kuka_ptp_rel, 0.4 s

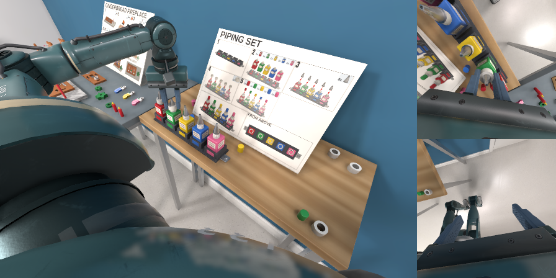R joints 119 80 -82 127 -63 114 -127, 287 -326 242, 0 0 -100, 0 -100 0, 110. L joints 50 86 -44 105 88 -97 -119, 376 466 93, 0 1 -100, -69 73 1, 28. Torso joints 365. Base. Camera 90 54 434, 52 47 -72, 67 -75 0

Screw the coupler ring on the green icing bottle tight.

L: PTP_REL {A1 -0.99, A2 0.22, A3 0.86, A4 0.26, A5 0.18, A6 0.40, A7 -42.93}
L: GRIP(24.0)
